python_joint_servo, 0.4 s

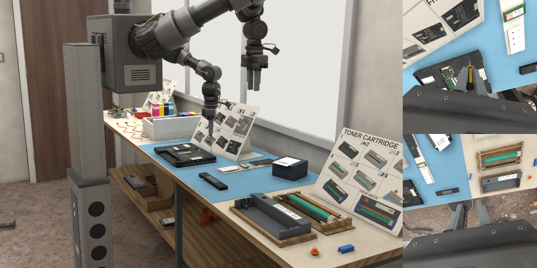R joints 128 40 -123 123 -69 20 -12, 449 -291 1242, 0 0 -100, -1 -100 0, 30. L joints 80 22 -110 78 -65 -4 -68, 555 205 957, 0 0 -100, -57 -82 0, 14. Torso joints 931. Base. Camera -498 -1609 1457, 47 85 -24, 88 -48 0
right.servo_j([2.236, 0.700, -2.155, 2.144, -1.199, 0.347, -0.205])
right.gripper.move(0.030)
left.servo_j([1.398, 0.377, -1.923, 1.362, -1.130, -0.071, -1.178])
left.gripper.move(0.014)
torso.move(0.931)
base.move(0.000, 0.000, 0.000)

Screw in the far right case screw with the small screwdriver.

left.servo_j([1.305, 0.394, -1.725, 1.334, -1.257, -0.179, -0.284])
left.gripper.move(0.000)
